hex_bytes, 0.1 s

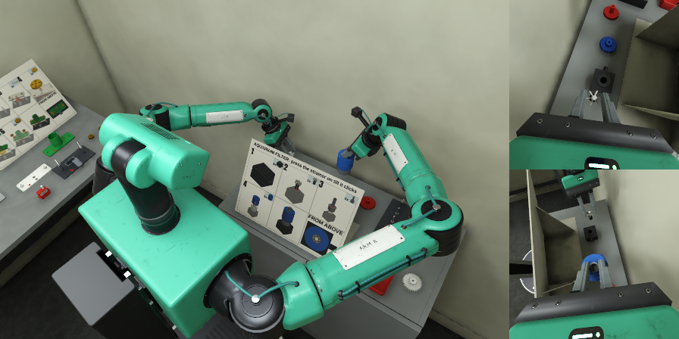R 226 1003 857, -42 84 33, 62 0 79, 18. L 44 1156 1001, 48 84 -26, -47 -1 -88, 28. Base. Camera 1265, -6 78 62, 100 8 0

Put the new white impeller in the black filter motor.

800800800800800800FFF88082C84C78C7FF8B2FFF800800800
